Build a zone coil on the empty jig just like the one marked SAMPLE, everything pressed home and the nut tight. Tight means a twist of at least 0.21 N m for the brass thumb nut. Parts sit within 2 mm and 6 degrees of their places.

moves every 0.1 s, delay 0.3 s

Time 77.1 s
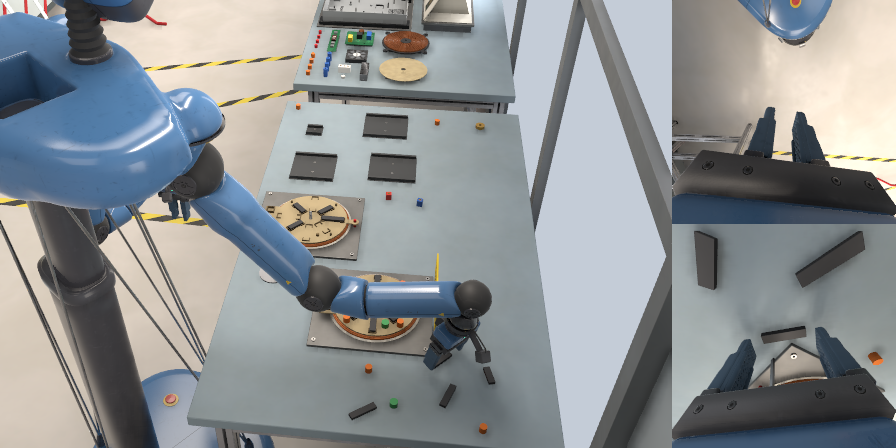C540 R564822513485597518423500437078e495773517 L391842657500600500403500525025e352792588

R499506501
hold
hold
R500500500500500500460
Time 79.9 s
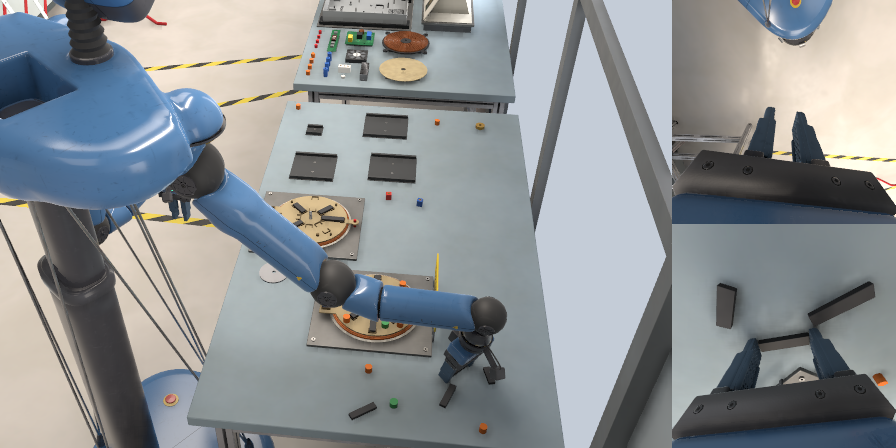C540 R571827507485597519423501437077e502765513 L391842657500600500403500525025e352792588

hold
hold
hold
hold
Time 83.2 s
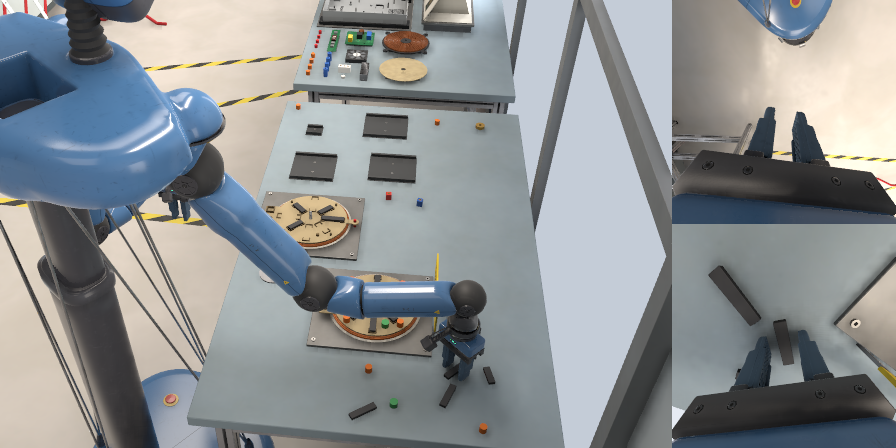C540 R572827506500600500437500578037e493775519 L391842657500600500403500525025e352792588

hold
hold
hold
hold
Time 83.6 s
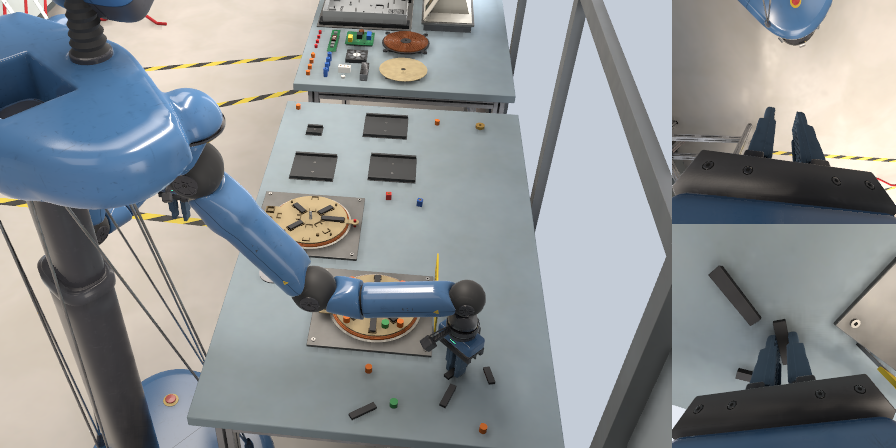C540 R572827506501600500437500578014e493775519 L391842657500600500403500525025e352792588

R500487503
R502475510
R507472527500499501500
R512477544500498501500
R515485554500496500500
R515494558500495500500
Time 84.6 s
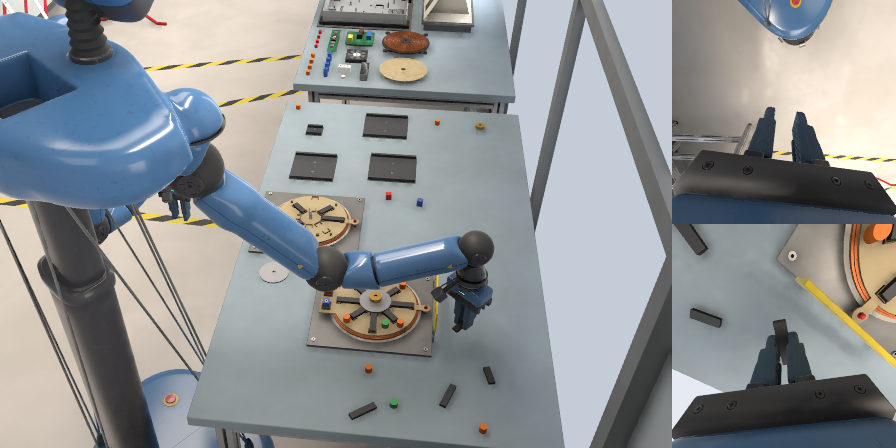C540 R580815540500600500429500571014e500769532 L391842657500600500403500525025e352792588

R497499560501491499500
R493499559500491500500
R489499559500491500500
R485499559501491500500
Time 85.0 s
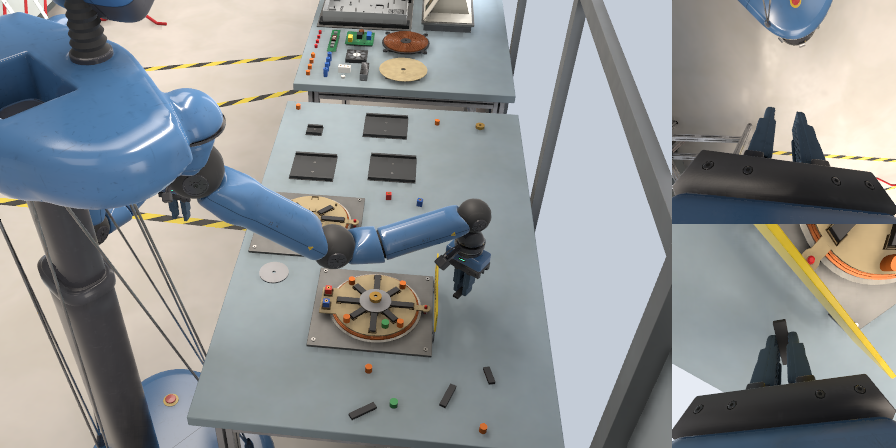C540 R580815564500600500422500562014e503764544 L391842657500600500403500525025e352792588

R481500557501492500500
R477499556500492500500
R472499553500491500500
R468499551501491500500
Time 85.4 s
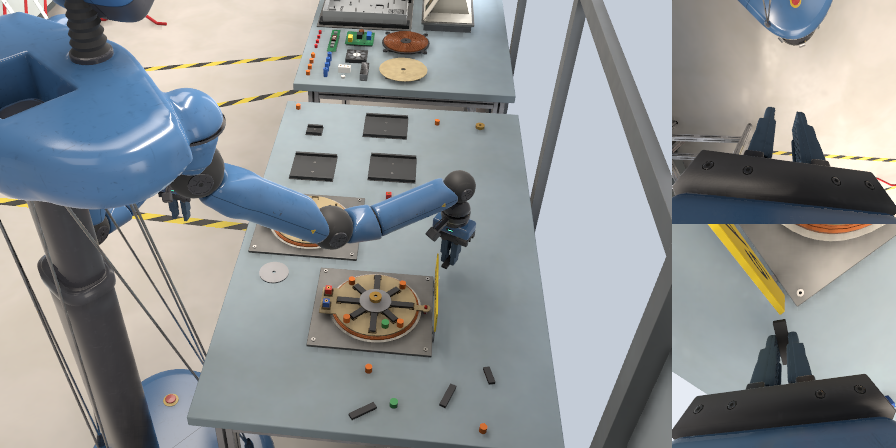C540 R572815593500600500414500550014e501762557 L391842657500600500403500525025e352792588

R463500547501491500500
R460500545500491500500
R457500542500492500500
R454499539500492500500
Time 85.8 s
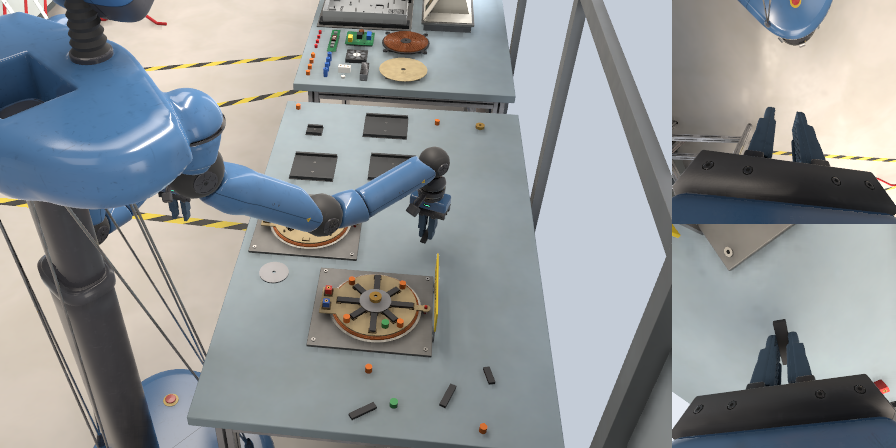C540 R559815612501600500408500539014e494763567 L391842657500600500403500525025e352792588

R451500536500491501500
R450500533500491501500
R447500528500492500500
R445500524500492500500
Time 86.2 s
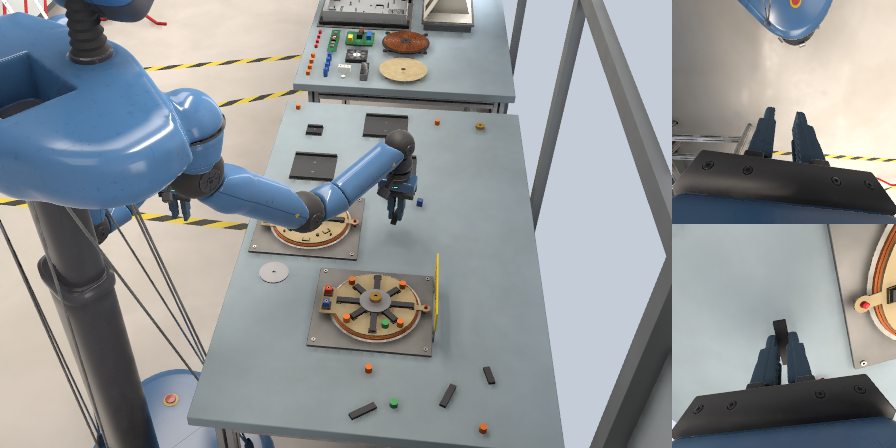C540 R539815630501600500404501527014e483767574 L391842657500600500403500525025e352792588

R443500520500493501500
R442500517500494501500
R443501515501496501500
R446503513500497501500
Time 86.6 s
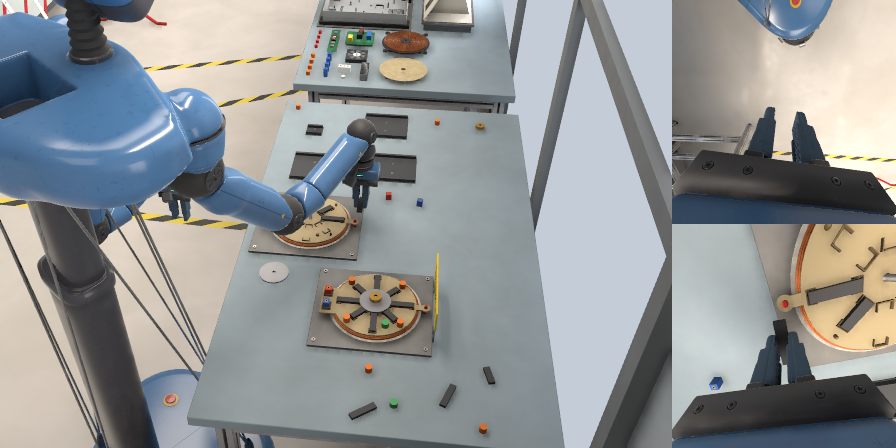C540 R515815641501600500401501515014e470773576 L391842657500600500403500525025e352792588

R458506510
R473508507
R488506504
R497502501
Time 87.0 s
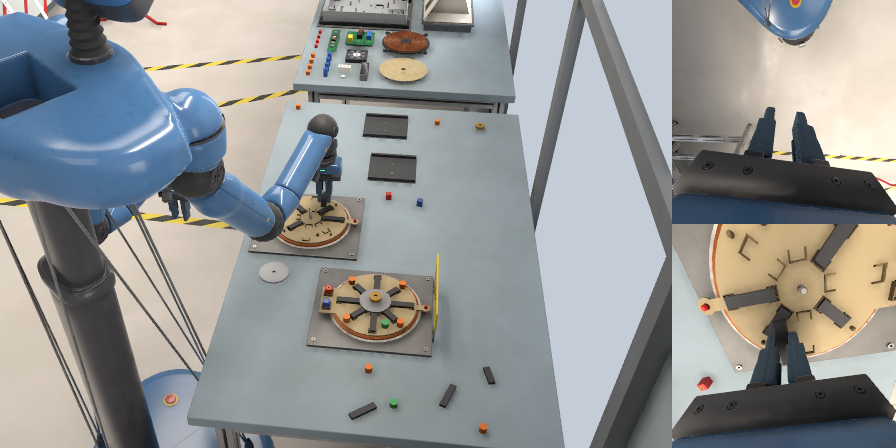C540 R492816646500600500401500510014e459777576 L391842657500600500403500525025e352792588

hold
hold
R499502499
R499504499500499499500
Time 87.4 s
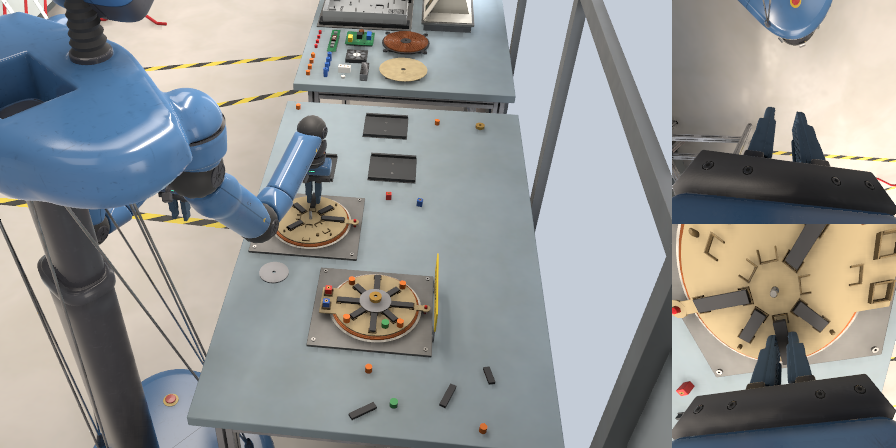C540 R489818647500600500401500510014e458778576 L391842657500600500403500525025e352792588

R499504499
R500504500
R500504500
R500504500
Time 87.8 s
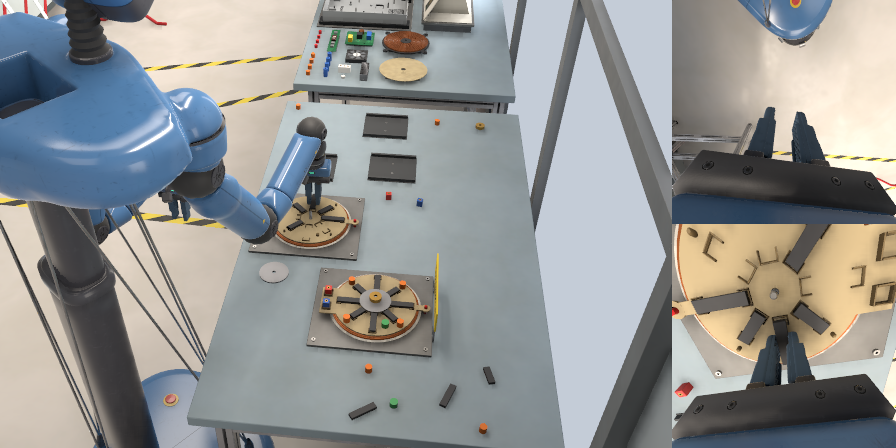C540 R488819647501600500400501510014e457778575 L391842657500600500403500525025e352792588

hold
hold
R500501499500500501511
R500500499
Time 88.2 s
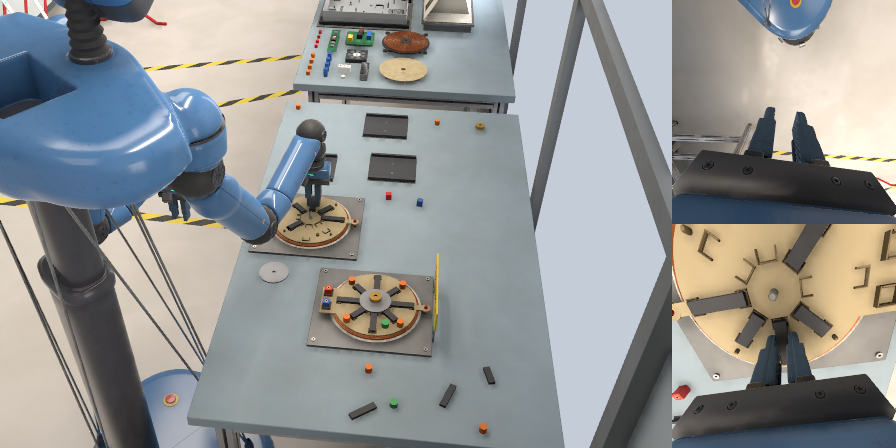C540 R488820647501600500400501510014e457778575 L391842657500600500403500525025e352792588

hold
hold
hold
hold
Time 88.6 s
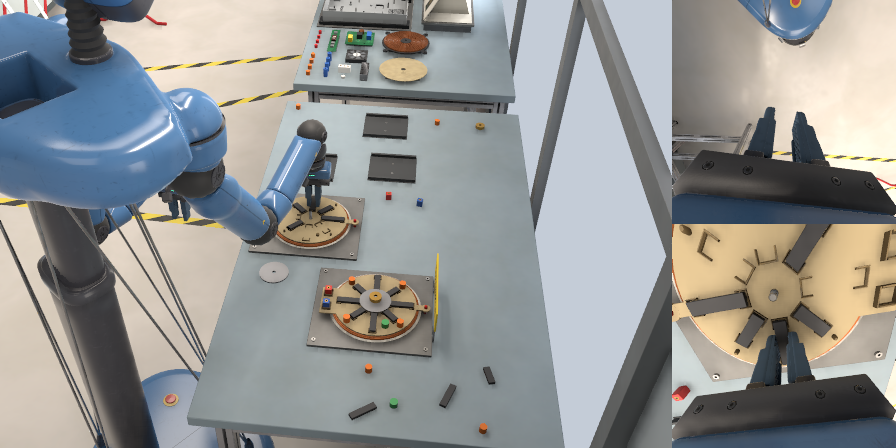C540 R488821647500600500400500510025e458778575 L391842657500600500403500525025e352792588

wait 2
R501486501502500499500
R502471500506499497503
R507462498516499492500
R513457495525500488504
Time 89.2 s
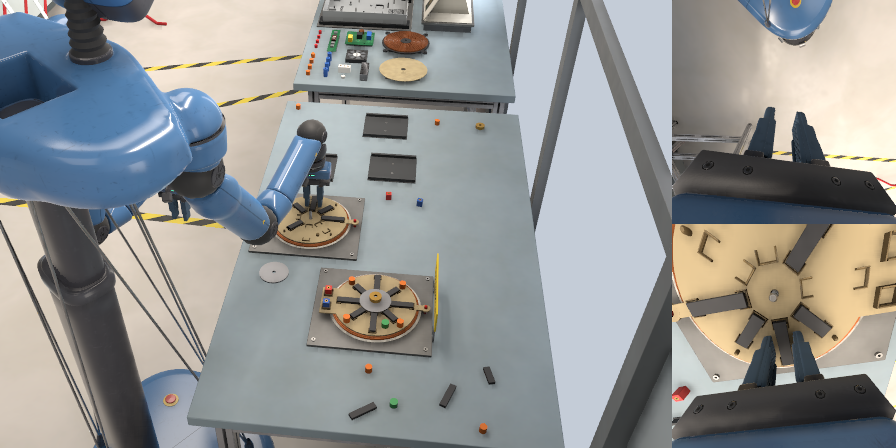C540 R488820647500600500400500510025e458778575 L391842657500600500403500525025e352792588

R522459484520500489500
R532466470508499492500
R540479461500499494500
R544491458497499495504
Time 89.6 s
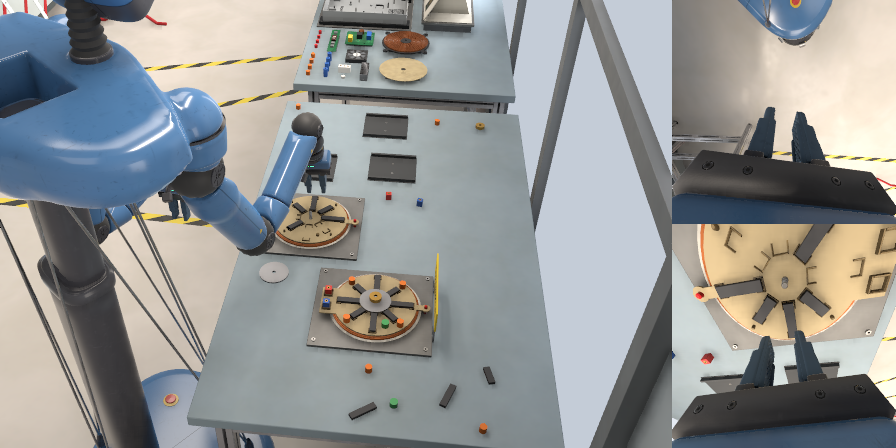C540 R493803645513596526401510510029e455784565 L391842657500600500403500525025e352792588

R544498456496499496500
R544500454496499496500
R543500454496499495500
R544500454496499495504
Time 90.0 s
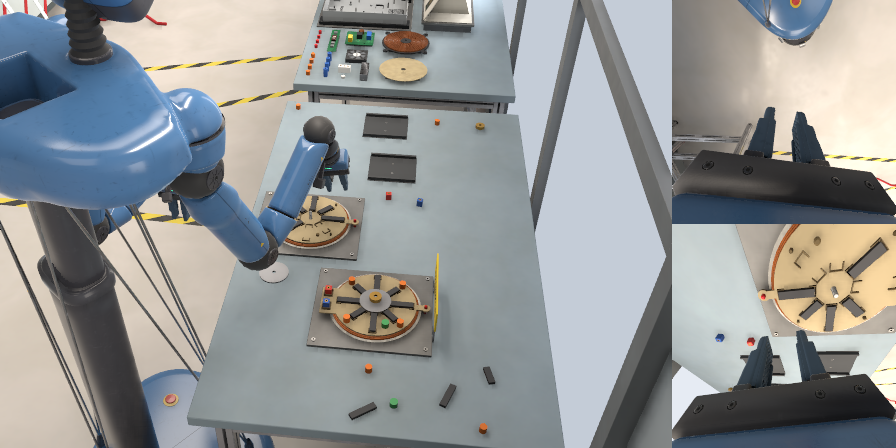C540 R513795626521594527402519508033e461786558 L391842657500600500403500525025e352792588

R544500455495499496500
R544500455495499496500
R543500455495499496500
R541500453495499496500
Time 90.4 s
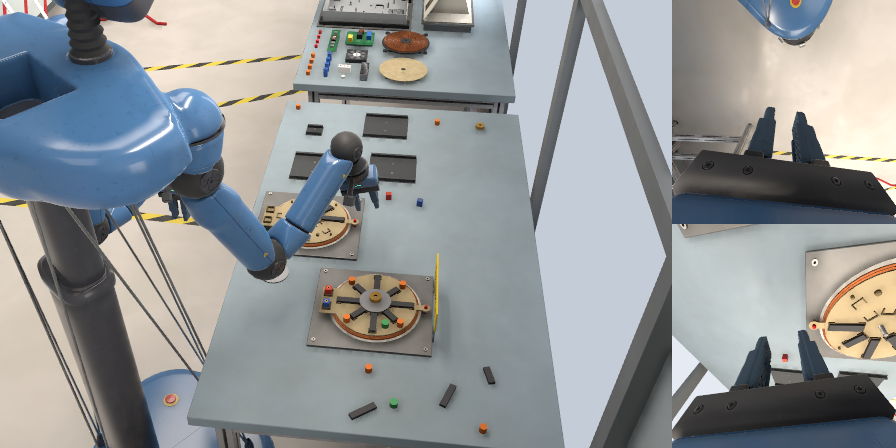C540 R530795609526594523403525506037e466786552 L391842657500600500403500525025e352792588

R538499450494498497500
R535500448494498497500
R533500447495499497500
R531500446495499498500
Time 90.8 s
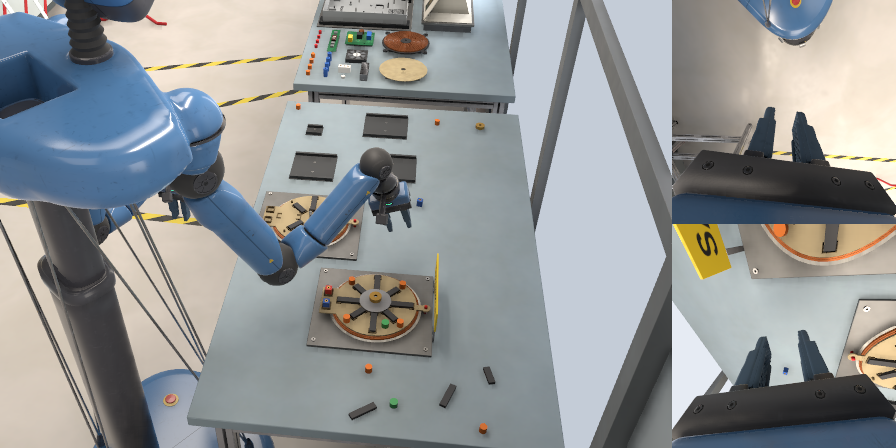C540 R548795588530594517405530501037e474785546 L391842657500600500403500525025e352792588

R528499445494499498500
R527499444494499498500
R526500443494499499500
R526500443494499499500
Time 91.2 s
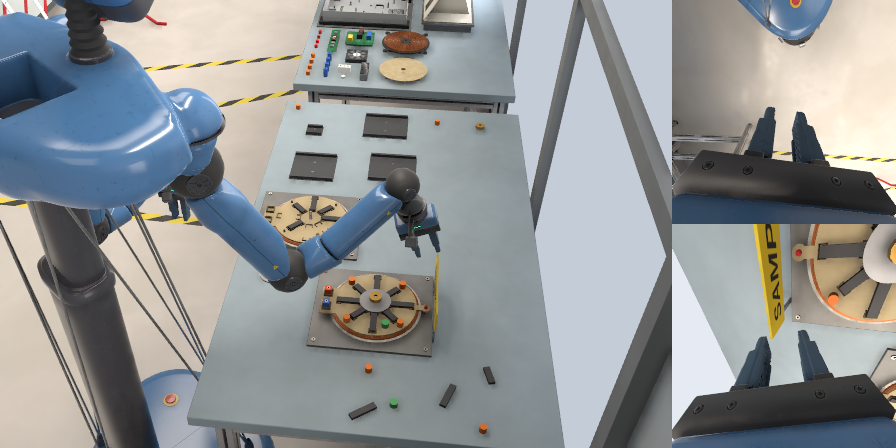C540 R563795565533594511406533496037e480783539 L391842657500600500403500525025e352792588

R526499444495499499500
R525500444495499499500
R525501444495498499500
R526503444495498500500
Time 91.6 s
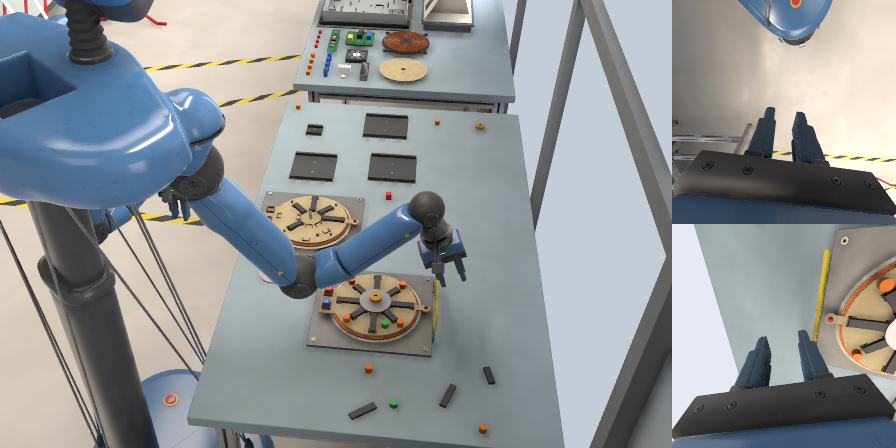C540 R576795537534594503406534491037e487779531 L391842657500600500403500525025e352792588

R524514448496499501500
R520527454496500503500
R513532468498500508500
R504530485501500514500
